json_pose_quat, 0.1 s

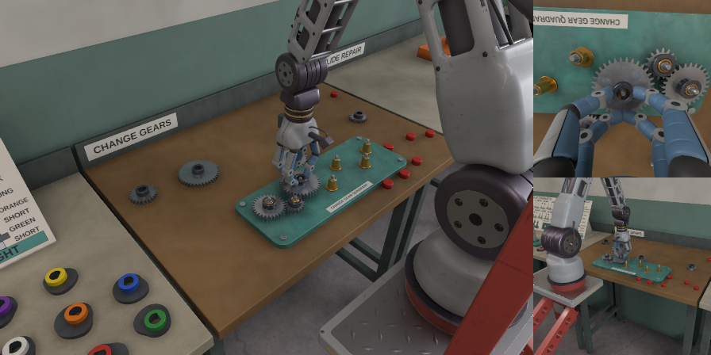R 674 -33 52, 0 0 -100, -8 100 0, 22, tips 19 -18 147, 18 21 146, -18 6 142, -18 -4 141. Base. Camera 169 477 608, 60 -50 -62, -64 -76 0
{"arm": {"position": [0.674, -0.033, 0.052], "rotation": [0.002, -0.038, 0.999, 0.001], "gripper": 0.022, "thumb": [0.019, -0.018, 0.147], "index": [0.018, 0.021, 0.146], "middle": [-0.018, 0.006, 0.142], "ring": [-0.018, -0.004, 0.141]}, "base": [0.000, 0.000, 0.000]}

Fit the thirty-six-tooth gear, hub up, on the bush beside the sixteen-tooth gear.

{"arm": {"position": [0.673, -0.033, 0.045], "rotation": [0.001, -0.038, 0.999, 0.001], "gripper": 0.008, "thumb": [0.019, 0.012, 0.132], "index": [0.018, -0.020, 0.124], "middle": [-0.018, -0.019, 0.126], "ring": [-0.018, 0.020, 0.126]}}
